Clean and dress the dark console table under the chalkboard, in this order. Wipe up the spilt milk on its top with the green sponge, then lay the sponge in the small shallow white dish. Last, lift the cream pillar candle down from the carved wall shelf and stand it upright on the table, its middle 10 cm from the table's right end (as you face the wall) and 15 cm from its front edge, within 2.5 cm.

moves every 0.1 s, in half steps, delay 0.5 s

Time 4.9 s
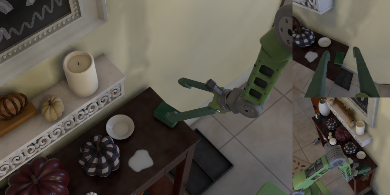C559 R524805430438566542540481589110e580654386

R498514501496508506500
hold
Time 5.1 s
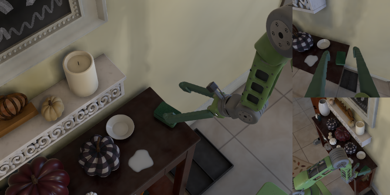C559 R523811431437563544550490586110e578662390

R503500501500500500500
R500500500
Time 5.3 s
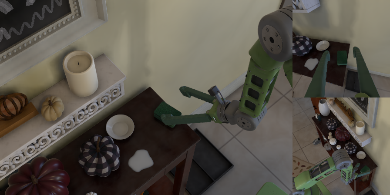C559 R523815431435560546556497583110e577669392

hold
hold
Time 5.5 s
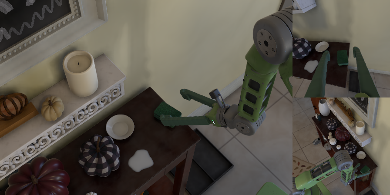C559 R523817431435559548559500581110e576672393

R493514505500500500476
R485528512
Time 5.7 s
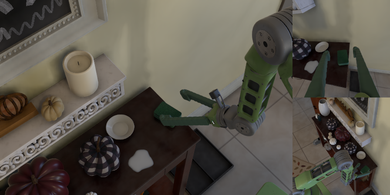C559 R523817431435559548559500580110e576672393

R480542516
R479550519
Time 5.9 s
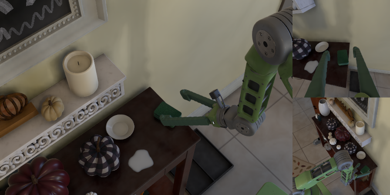C559 R523817431435559548559500581110e576672393

R482552515
R486550509
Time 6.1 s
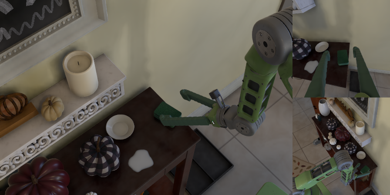C559 R522818431435559548559500581110e575673393

R491542505
R495532504
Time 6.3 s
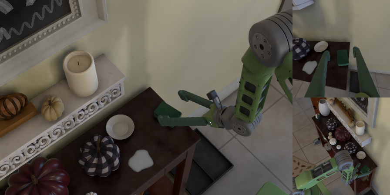C559 R520823433435559547559500581110e574677394

R497516503
hold
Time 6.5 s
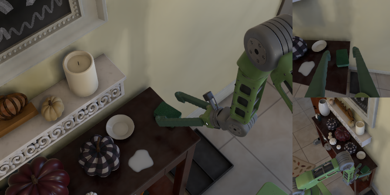C559 R518829435435559547559500581098e572683395

hold
R499500498500500500460
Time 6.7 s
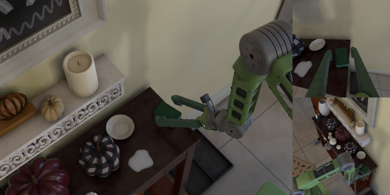C559 R517834436435559548559500581086e571688396

R500500500500500500460
R500500500500500500460
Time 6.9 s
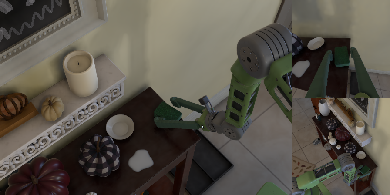C559 R516836436435559548559500581086e571690396

hold
R500500500500500500461
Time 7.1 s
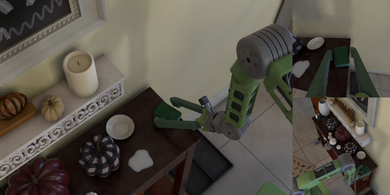C559 R516836436435559548559500581086e571690396

hold
hold
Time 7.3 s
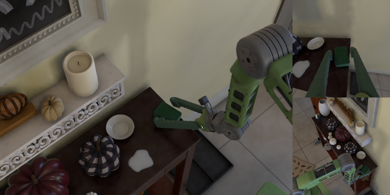C559 R516836436435559548559500581086e570690396

hold
hold
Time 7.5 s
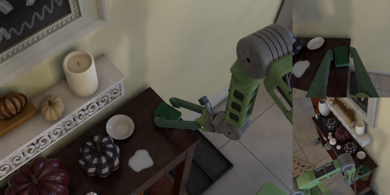C559 R516836436435559548559500581072e570690396

hold
hold
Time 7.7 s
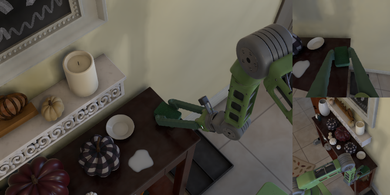C559 R516836436435559548559500581057e570690396

hold
R498488494
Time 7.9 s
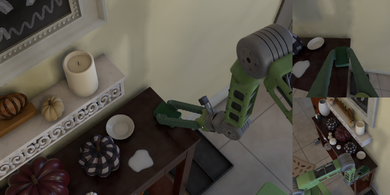C559 R516835436435559548559500581044e571690396

R494476485
R486470469500502500500
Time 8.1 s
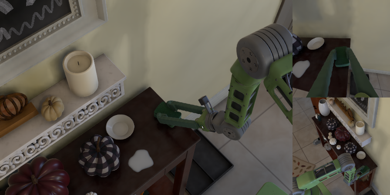C559 R516835436435559548559500581043e571690396

R480474452
R470486434500504500500
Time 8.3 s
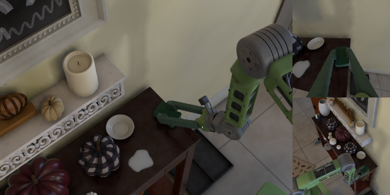C559 R516835436435559548559500581043e571690396

R467498420500504500500
R463506416502504499500
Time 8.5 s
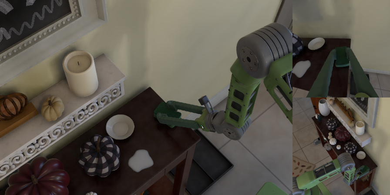C559 R516833435435559548559500581043e570687395

R463508416502506499500
R467508420
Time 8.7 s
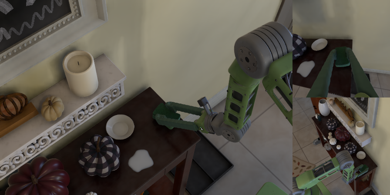C559 R514830430436559548560500580043e566684392

R471506430501504502500
R481504450
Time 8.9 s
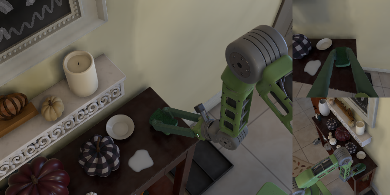C559 R510829421436560549561500579043e558684386

R485502467
R492500486
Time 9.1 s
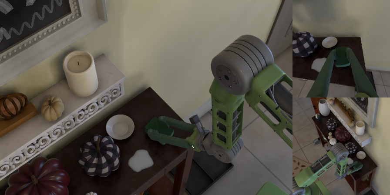C559 R506830412438559551563500578043e549685378

R499500496
hold
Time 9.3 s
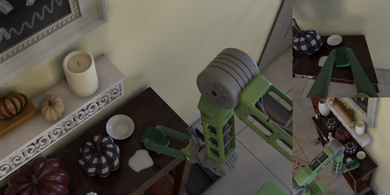C559 R503831404438559552564500577043e542687371

hold
R500514494
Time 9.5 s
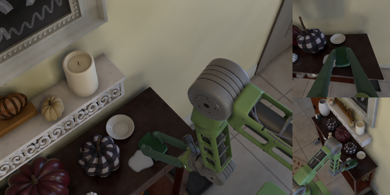C559 R501831400438559552565500576043e538688367

R499526487
R492528479
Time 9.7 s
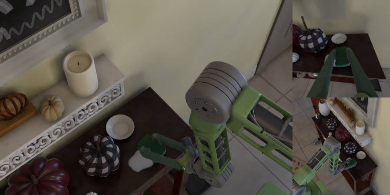C559 R501831399438559552565500576043e538688366

R486520473
R477512464
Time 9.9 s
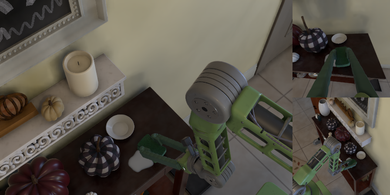C559 R501831399438559552564500576043e538688366

R468506456
R464504452497500499500
